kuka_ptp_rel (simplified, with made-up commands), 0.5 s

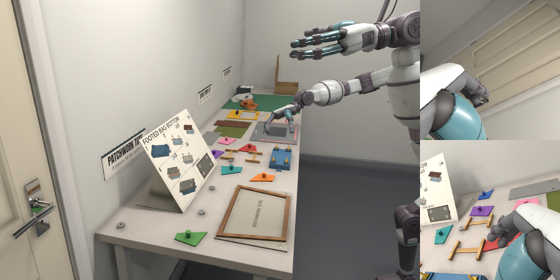R joints 48 63 -39 101 75 -29 56, 744 -303 108, 16 77 -62, 96 -27 -9, 101, tips 21 -3 154, 34 119 155, 9 119 155. L joints 68 23 2 114 11 -81 107, 835 369 589, 89 -45 -8, -43 -88 19, 119, tips 21 14 152, 30 -130 154, 6 -130 154. Torso joints 485. Base. Camera 1051 1196 636, 3 -93 -36, -100 -3 -1

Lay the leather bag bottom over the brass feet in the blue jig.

R: PTP_REL {A1 -0.10, A2 0.16, A3 0.09, A4 0.65, A5 -0.99, A6 -0.07, A7 1.03}
R: GRIP(100.9)
L: PTP_REL {A1 -0.19, A2 0.22, A3 0.45, A4 0.26, A5 0.41, A6 -0.05, A7 -0.07}
SET_base({forward 56.2, left -59.4, turn_left 6.52})
